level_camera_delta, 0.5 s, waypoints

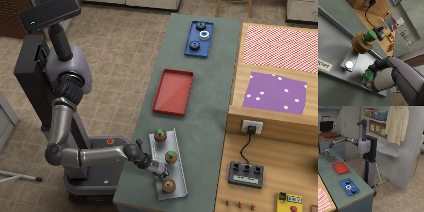R -96 1449 719, 0 100 0, 98 0 -21, 14, tips 13 26 104, 20 54 105, 5 53 105, -8 36 47. Base. Camera 2381, -5 80 60, 100 7 0

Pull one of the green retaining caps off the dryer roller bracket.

R500505500500500500511t500494500i500506500m500506500r500499501
